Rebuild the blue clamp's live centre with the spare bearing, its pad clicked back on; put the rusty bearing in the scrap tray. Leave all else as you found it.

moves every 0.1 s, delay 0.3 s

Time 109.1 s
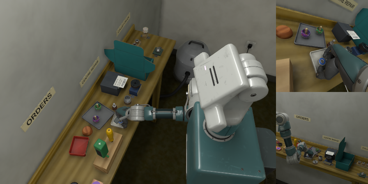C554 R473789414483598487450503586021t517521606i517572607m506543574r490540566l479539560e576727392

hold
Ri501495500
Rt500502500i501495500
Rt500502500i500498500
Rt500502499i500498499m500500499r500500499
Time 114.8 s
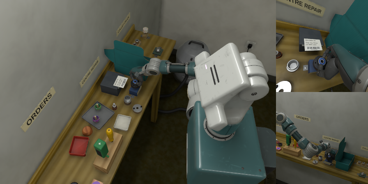C554 R493771470485598486438502579014t517526607i517566608m506545562r490543556l478542551e588696427

Rt501510496i502488495
Rt501512495i502486494m500500501
R500500498t502520490i504479488r500500501l500499501
R501498499t502524487i505476485
Rt502525487i505475485
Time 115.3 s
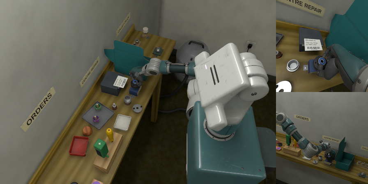C554 R493771470485598486438502579014t518526607i517566608m506545562r490543556l478542551e588696427

Rr500500499
R501500498t502524488i504477486m500500499l500501499
R501502498t501520490i503480489m500500498r499501498
R501503498t500515493i502484492m500501498l500501498
R501504498
R501506498t501518492i503482490l501500500
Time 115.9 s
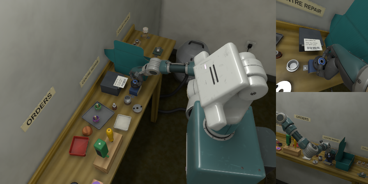C554 R493770470485598486438502579014t518526607i518565609m506545563r490543556l478541552e588696427

R501507498t501520490i504480488m500499501r500500501e497499502
R501509498t502522489i505478487
R500509497t502524488i504476485
Rt502526487i504475484
hold
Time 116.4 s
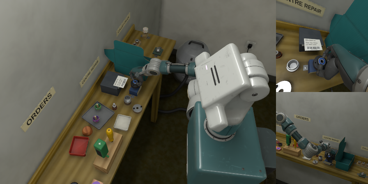C554 R493771470484598486438501579014t518526607i518566609m506546561r489544555l478542550e587696427

R501507498
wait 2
R500505498t500514495i502486494
R500504498t499500500i500499500
R500502498t500499500i500501500
R500501498t500498500i500502500
R500500499t500497500i500502500
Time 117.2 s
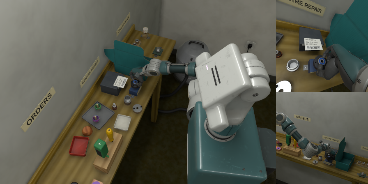C554 R493771470484598486438501579014t519526607i517566608m506545562r490543556l478542550e587696427

Rt500496500i500503500
Rt499495500i499505500m500499504r500498503l500498503
R500498498t498498500m500499506r500499503l500499503
R500491498m500500507r500498506l501498506
R498484496500499501500t499501500i500501499m500500506r500499504l501499503
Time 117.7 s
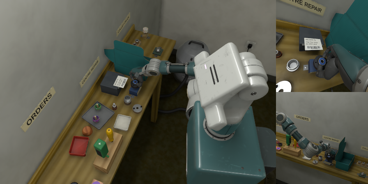C554 R493772470485598486438502579018t519523606i517568608m506545562r490543556l478542550e587696427

R491483488500497501500i500500499m500500506l501498503
R482487479500496501500r500500502l501499503
R473496469501493502500r500500502l500500503
R467504462501491504500r500500502l500500502
R465511459501490504500r500500502l500500501
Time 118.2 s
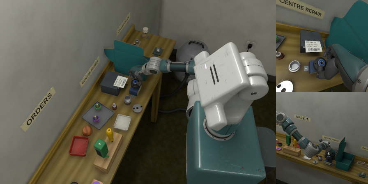C554 R492767468484598486437501578022t517521606i517572608m506544572r490541562l478539556e588694428

R465514459501489504500
R468516462501490504500
R472517467501492503500r500499501
R481516476500495502500
R489513485500497502500
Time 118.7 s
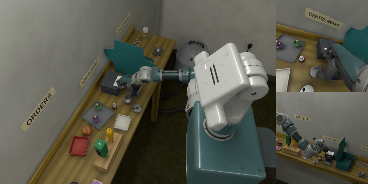C554 R477768452482597485427497568021t517521606i517572608m506544574r490541565l478539559e581703425

R496507494
R500502497
hold
hold
hold
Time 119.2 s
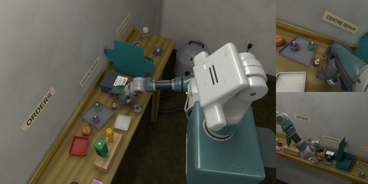C554 R466776439479596483420493560021t517521606i517572608m506544574r490540566l478539559e575710420

hold
R501499500
hold
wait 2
R496505496500500499500
R492512494500500497500
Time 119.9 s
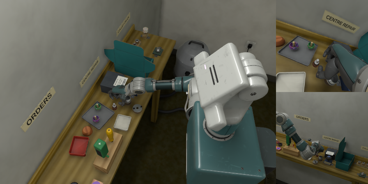C554 R466776439479596483420493560021t517521606i517572608m506544574r490540566l478539559e575710420

R492519494501500496500
R494522497501500496500
R497519498
R499512500
hold
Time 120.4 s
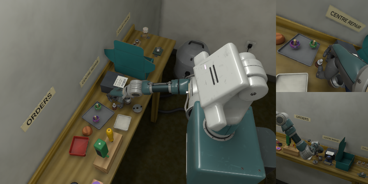C554 R463782438483597484420496560021t517521606i517572608m506544574r490540566l478539559e571713419

R501501499
hold
hold
Rt500503500i500497500
Rt500505500i500495500
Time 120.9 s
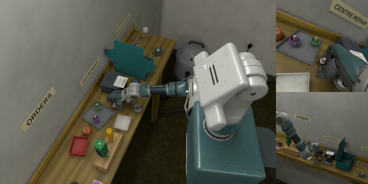C554 R463787438484597484420497560021t517521606i517572608m506544574r490540566l478539559e567715417

hold
Ri501495500
Ri501495500
Rt501502500i501495500
Rt500502500i500495500
Rt500503500i500495500
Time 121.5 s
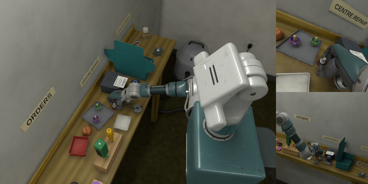C554 R463787438484597484420497560013t517526607i517566608m506544574r490540566l478539559e567715417

Rt500504500i500495500
Rt500503500i500501500
Rt501502498i501497498
Rt501505497i501494496m500500497r500500497l501501498
Rt501507496i502491495
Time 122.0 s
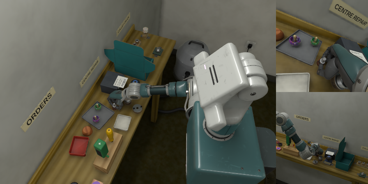C554 R463787438484597484420497560008t517530607i518561609m506544574r490540566l478539559e567715417

R500500499i501492496m500500497r500500497l501501497
R500501500t500507497i501492497m500500497r500500497
R500501500m500500497l500500498
R500501499m500500497r500500497l500500498
R501501499m500500497l500500498
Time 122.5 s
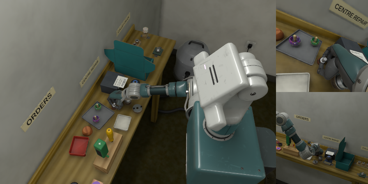C554 R463788438484597484420497560004t518532605i519559606m506544571r490540563l479540557e567715417

Ri502491496m500500497r500501497l500501498
hold
R502499498t500505498m500500497r500501498l500501498
hold
R501498498m500501498r500501498l500501498
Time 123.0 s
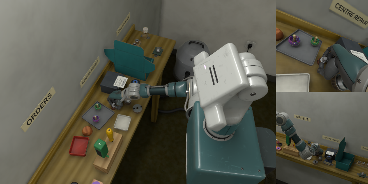C554 R462788438484597484420497560003t518533605i518559608m507544566r490541559l478540553e567715417

hold
hold
Rr500502499
hold
Rt501504498i501493496r500501500
R500500499t500501500i500497499r500499500
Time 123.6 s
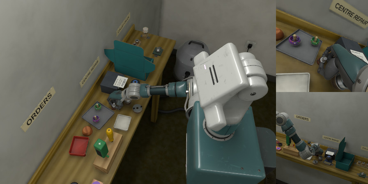C554 R462788438484597484420497560004t518533606i519559608m507545563r490542556l478542551e567715417

Rt500499500i500501500
Rt500498500r500499500
R501499499t500498500i500502500
Rt500497501i500502500
R501498499t499494500i499507499m500499502r500499502l500499501
Rt499491501i499511499m500499506r500499504
R502498499t499493501i498508500m500498507l501498505
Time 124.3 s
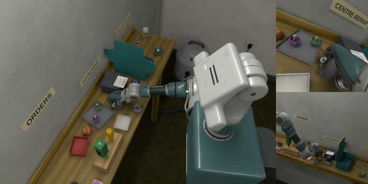C554 R462788438484597484420497560006t518531606i519561608m507545563r490542556l478542551e567715417

Rt500496500i499504500m500499507r500499506l501499504
Rm500500505l501498504
Rt500500499m500501504r500500504l501498503
Rr500500502
Rr500500502l500500502
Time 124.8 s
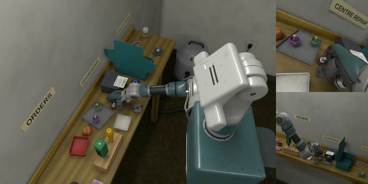C554 R463788438484597484420497560020t517522607i517571608m507543570r490541561l479540555e567715417

hold
R500498499
R500490498l500501501
R500480498
R501474499e507488512
R503474499500500501500
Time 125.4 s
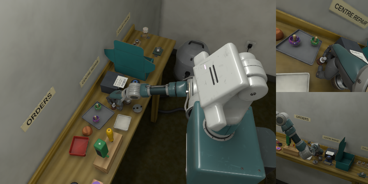C554 R463788438484597484420497560020t517522606i517571608m507544574r491540565l479538558e567715417

R507482501500500503500
R511491502499499505500
R509498501
R504499501
hold
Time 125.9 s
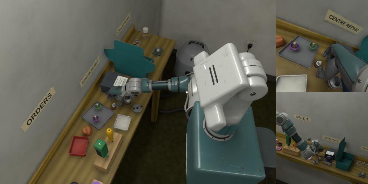C554 R463777438482597484420495560020t517522606i517571608m507544574r491540565l479539559e571711421

hold
R496506496
R492513495499500500500
R491519495497500499500
R493522498497501499500
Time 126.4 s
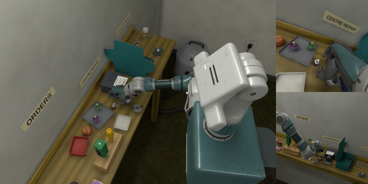C554 R465776439479596483420493560020t517522606i517571608m507544574r491540565l479539559e574709422

R496519499
R498512499
R500505499
hold
hold
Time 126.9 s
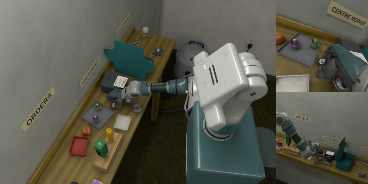C554 R461786438480596479420496560020t517522606i517571608m507544574r491540565l479539559e568713419

hold
Rt500505500i500495500
hold
Ri500495500
Rt500502500i500495500
Ri500495500
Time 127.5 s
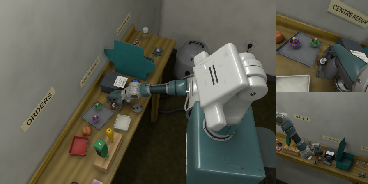C554 R461787438480596480420496560017t517524606i517569608m507544574r491540565l479539559e567714419

Rt500502500i500495500
Rt501503500i501495500
Rt501504500i501495500
Rt500500499i500499499
Rt500503498i501496497m500500499r499500499l500500499
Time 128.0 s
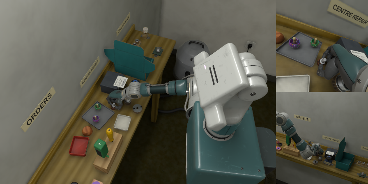C554 R461787438480596480420496560010t517528606i518562608m507544574r491540565l479539559e567714419

Rt500506497i501493496m500500497r500500497l501500497
Rt500508497i501493496
Rt500508497i501492496m500500497r500500497
R500500499i502492497m500500497r500500497l500500498
R500501500t501507498m500500497l500500498
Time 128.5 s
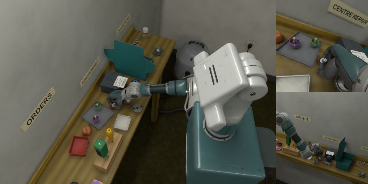C554 R461787438480596480420496560005t518531606i518559607m507544572r490540564l479539557e567714419

R500502500i502491496m500500497r500500497l500500498
R500502500m500500497r500500497l500501498
hold
Rt500506497m500500497r500501498l500501498
R502500499
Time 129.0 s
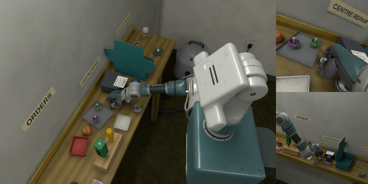C554 R461788438480596480420496560004t518533606i519559608m507544567r491540560l479539554e566714419

R502499499
Rm500501498r499501499l500501499
R501499498
hold
Rr500502499
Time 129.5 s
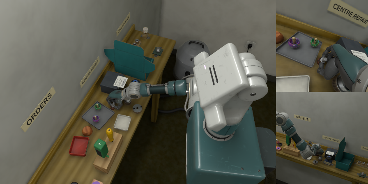C554 R461788438480596480420496560004t518533606i519559608m507545563r490541557l478541552e566714419

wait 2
R501500499t500503499i500495498r499500500
Rt501500500i500499500r500499500
Rt500499500i500501500
Rt500498500i500502500
R500499499t499497501i500502500
R500498499t500496501i500503500
Rt499492500i499509499m500499504r500500503l500500502
R501498498t499492500i498509499m500499506r500499503l500499503
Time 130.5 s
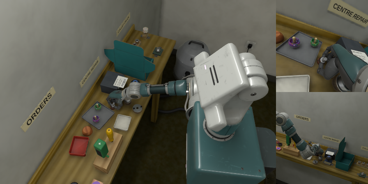C554 R461788438480596480420496560006t518532606i519561608m507545563r490542556l478541551e566714419

Rt499495500r500498507l501497504
Rm500500506r500499505l501498505
R501499499m500500506l500500503
Rr500500503l500500503
hold
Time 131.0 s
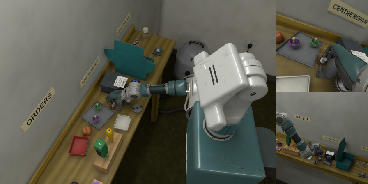C554 R461788438480596480420496560020t517522607i517571608m507544568r490541560l478540554e567714419

Rr500500502
Rl501500501
R501497499501500501500r500500501
R501495499503500503500
R502495498503500504500
R501495497504500504500
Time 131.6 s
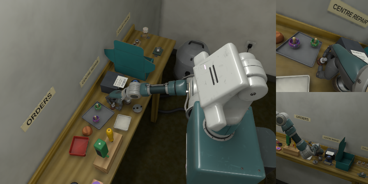C554 R461788438480596480420496560020t517522607i517571608m507544574r490540565l479539559e567714419

R501495498504500504500
R501496497504500504500
R501495498504500503500
R501496498503500503500
R501497499
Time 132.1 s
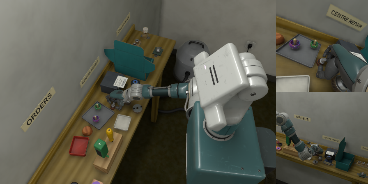C554 R461785438474595486421487560020t517522607i517571608m507544574r490540566l479539559e570716415

R501498499
hold
hold
Rt500503499i500497500
Rt500505499i500495500
hold
